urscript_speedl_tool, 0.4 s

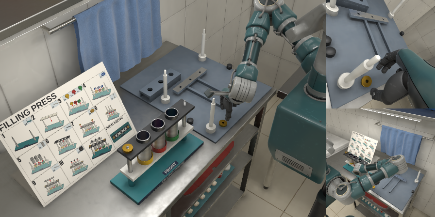R 219 956 1001, 0 100 0, -4 0 100, 43, tips 15 18 124, 24 76 125, 6 76 125, -10 40 66, -21 40 59. Base. Camera 1036, -1 68 73, 100 1 0

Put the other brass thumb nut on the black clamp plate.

speedl(in_tool([-0.004, -0.003, 0.034, -0.02, 0.00, 0.00]), a=5)
rq_move(140)
set_thumb([0.000, 0.000, 0.000])
set_index([0.000, 0.000, 0.000])
set_middle([0.000, 0.000, 0.000])
set_ring([0.000, 0.000, 0.000])
set_little([0.000, 0.000, 0.000])
set_base([0.000, 0.000, 0.000])
